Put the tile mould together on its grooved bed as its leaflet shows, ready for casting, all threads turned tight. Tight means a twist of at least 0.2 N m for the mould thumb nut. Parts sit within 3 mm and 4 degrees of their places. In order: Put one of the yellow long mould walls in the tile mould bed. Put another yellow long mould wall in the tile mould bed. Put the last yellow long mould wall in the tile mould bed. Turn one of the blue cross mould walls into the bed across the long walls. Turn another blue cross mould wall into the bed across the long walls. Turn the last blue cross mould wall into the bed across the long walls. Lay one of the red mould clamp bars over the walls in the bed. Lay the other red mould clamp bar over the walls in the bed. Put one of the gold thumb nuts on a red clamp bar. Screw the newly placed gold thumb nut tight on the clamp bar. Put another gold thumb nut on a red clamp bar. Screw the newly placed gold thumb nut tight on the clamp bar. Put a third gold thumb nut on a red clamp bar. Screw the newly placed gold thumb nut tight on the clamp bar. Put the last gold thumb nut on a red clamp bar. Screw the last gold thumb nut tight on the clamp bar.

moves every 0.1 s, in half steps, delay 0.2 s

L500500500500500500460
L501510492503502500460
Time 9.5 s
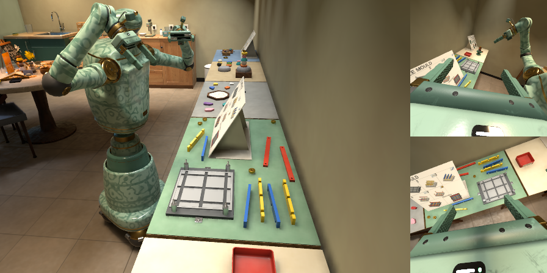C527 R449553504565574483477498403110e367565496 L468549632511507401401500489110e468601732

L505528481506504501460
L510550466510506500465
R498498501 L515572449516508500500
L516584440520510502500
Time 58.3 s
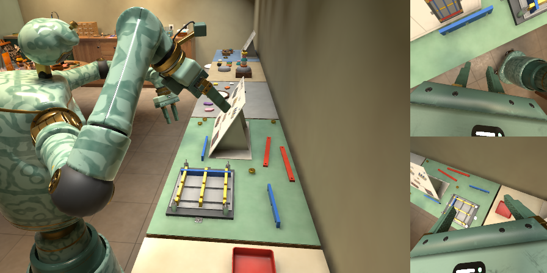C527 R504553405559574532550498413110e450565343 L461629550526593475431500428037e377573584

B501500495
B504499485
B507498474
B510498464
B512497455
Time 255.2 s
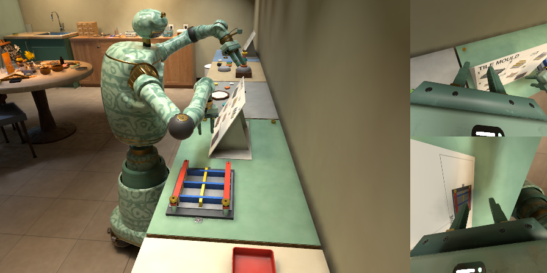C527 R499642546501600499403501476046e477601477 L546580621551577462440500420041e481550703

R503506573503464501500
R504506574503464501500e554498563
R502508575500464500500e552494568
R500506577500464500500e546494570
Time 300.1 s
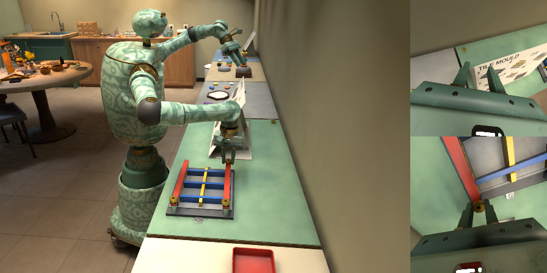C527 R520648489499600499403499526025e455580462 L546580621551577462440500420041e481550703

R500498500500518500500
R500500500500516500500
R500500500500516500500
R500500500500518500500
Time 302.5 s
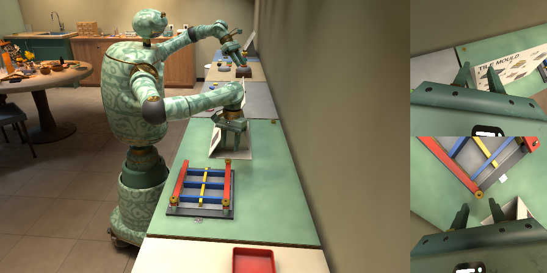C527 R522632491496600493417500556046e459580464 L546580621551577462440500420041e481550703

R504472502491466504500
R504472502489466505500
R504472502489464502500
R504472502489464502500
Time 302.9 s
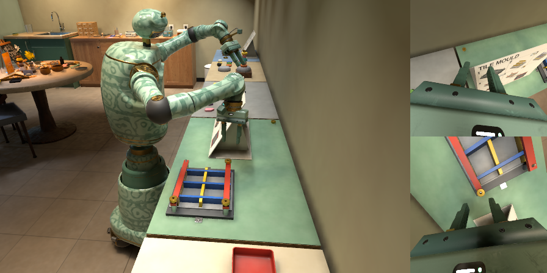C527 R523625491495599485405500532046e463580465 L546580621551577462440500420041e481550703

R506472501488466501500
R507472503490466499500e506482501
R507472503490466499500e503476501
R506472501490466499500e500478500
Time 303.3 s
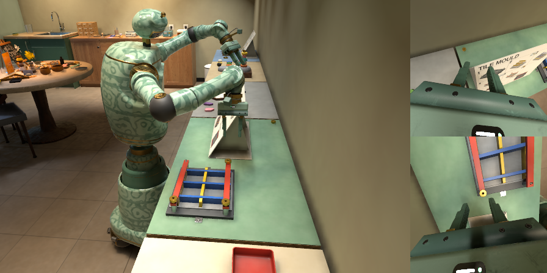C527 R524619492499597476400500505046e465578466 L546580621551577462440500420041e481550703

R504472502489466498500
R505472504489464498500
R508474504491464497500
R509474503491466497500
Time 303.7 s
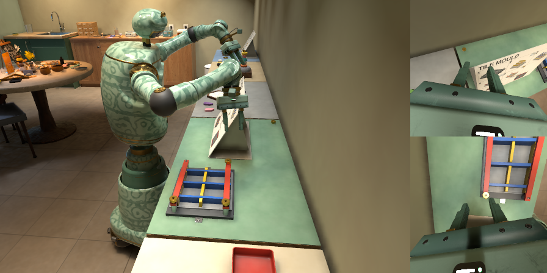C527 R526613492507595469402500479046e465573466 L546580621551577462440500420041e481550703

R507472503491466497500
R508472504491466494500
R508472504491466494500
R508472504491464494500
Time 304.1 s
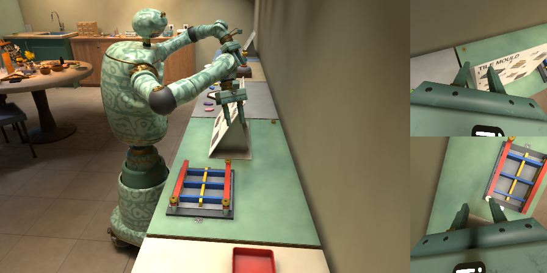C527 R528607493518592466412500453046e465572466 L546580621551577462440500420041e481550703

R509472506493464493500
R507472507493466493500
R507470507493466493500
R509470506494466492500
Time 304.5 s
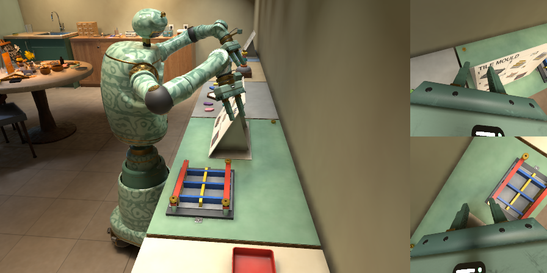C527 R530601494531589467428500431046e462571465 L546580621551577462440500420041e481550703

R509470506494466492500
R508470509494466492500
R508468509496466491500
R508468509496464491500
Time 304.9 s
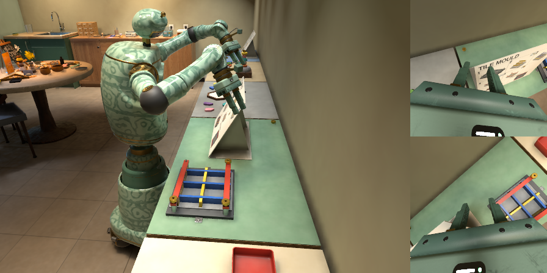C527 R532595496544585473448500415046e458571463 L546580621551577462440500420041e481550703

R507466510496464491500
R508466512498466489500
R509466511499468488500
R507468510499470491500
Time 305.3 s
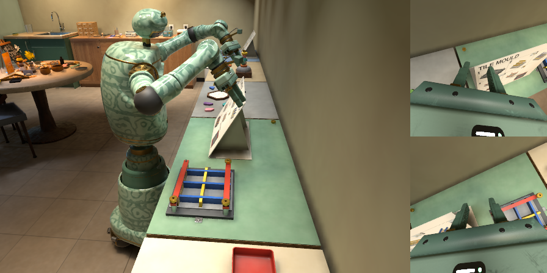C527 R534588498556581484473499404046e454571462 L546580621551577462440500420041e481550703

R504474507500476493500
R503482505501484494500
R501490504501492497500
hold
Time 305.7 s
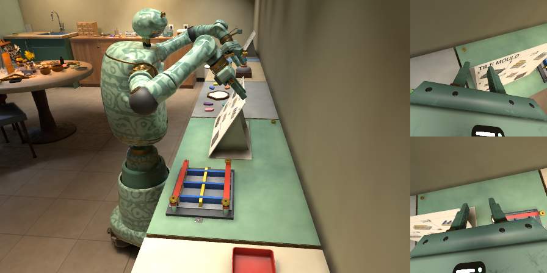C527 R536581500563577496495500400046e450571461 L546580621551577462440500420041e481550703

hold
hold
B500500497
B499500490
B497499480
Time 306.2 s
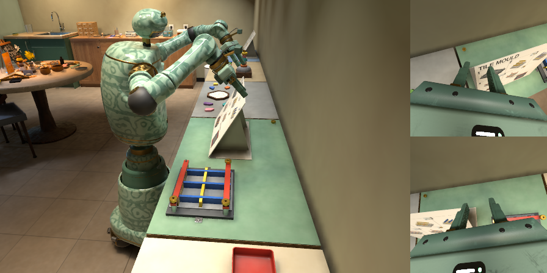C527 R536580501564576499498500400046e450571461 L546580621551577462440500420041e481550703

B496499469
B495499459
B494499450
B493499442
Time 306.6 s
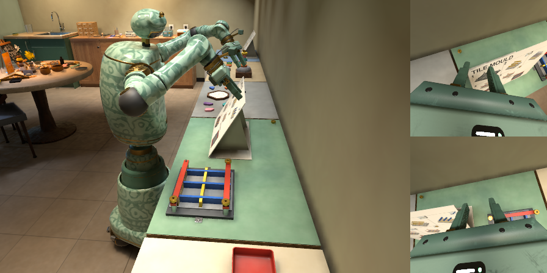C527 R529580493564576495492500400046e441571459 L546580613549577459436500423041e486550698

B491499435
B491499429
B491499425
B490498423
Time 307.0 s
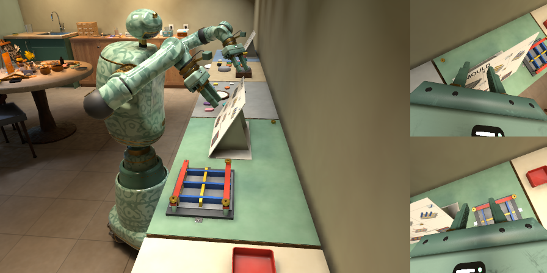C527 R506580473562577484475500403046e413571454 L544580588541577451423500436041e499550682

B490498423
B490499423
B490499425
R499498502 B491499429
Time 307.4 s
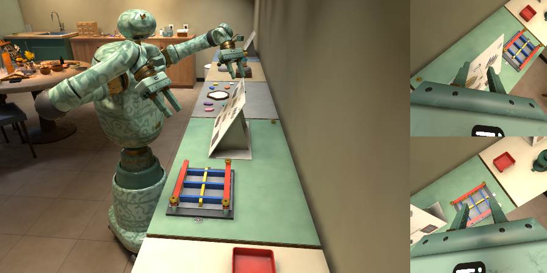C527 R471580452557576470453500412046e376571456 L534580555528577443411500455041e513550658

B492499434
B493499441
B494499450
B495499459
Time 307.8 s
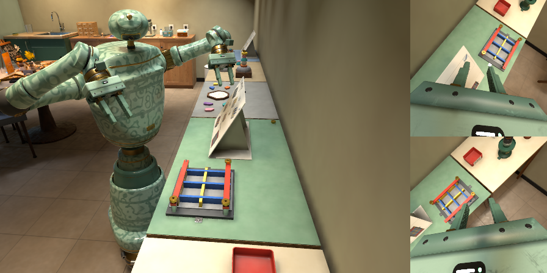C527 R434580441549576458435500424046e342571466 L518580528515577438403500476041e520550633

B496499469
B497499479
B499499489
hold
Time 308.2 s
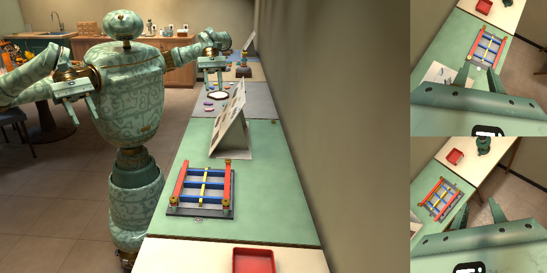C527 R411580439543576452426500433046e324571475 L506580514507577437401500489041e521550617

hold
hold
hold
hold
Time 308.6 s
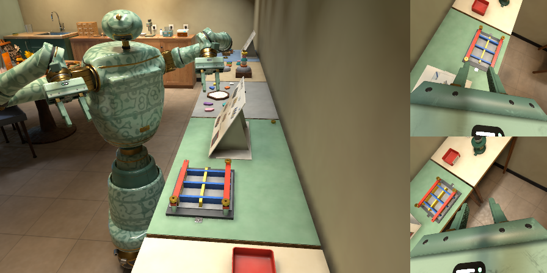C527 R408580438542576451424500434046e321571476 L504580512506577437400500491041e521550615

hold
E503500
E519495
E546488
E579480
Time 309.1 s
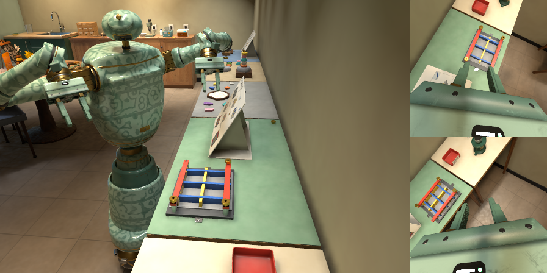C527 R408580438542576451424500434046e321571476 L504580512506577437400500491041e521550615

E609472
E632466
E646462
E649461
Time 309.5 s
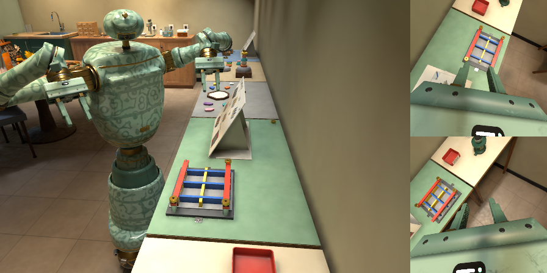C527 R408580438542576451424500434046e321571476 L504580512506577437400500491041e521550615

E642463
E625468
E598475
E563483
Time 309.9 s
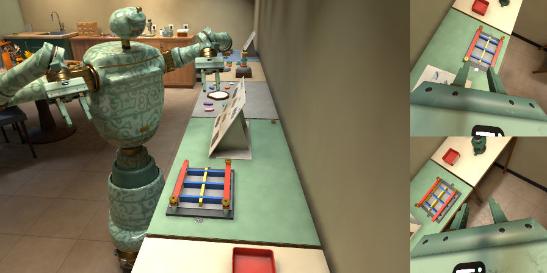C527 R408580438542576451424500434046e321571476 L504580512506577437400500491041e521550615

hold
hold
hold
hold
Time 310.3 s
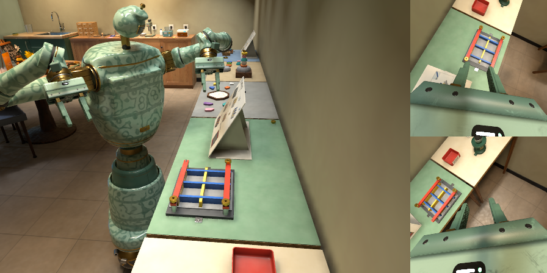C527 R408580438542576451424500434046e321571476 L504580512506577437400500491041e521550615

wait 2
L501500504
L512502516500498500500
L524506531500496500508
L542512553502492500500
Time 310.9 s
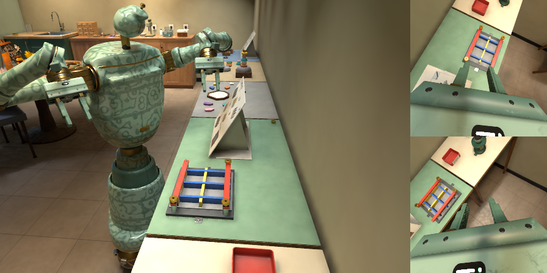C527 R408580438542576451424500434046e321571476 L505580512506577437400500491041e522550615

L556516569502488500500
L563514578502488500500
L568512582502486502500
L568512582502486502500
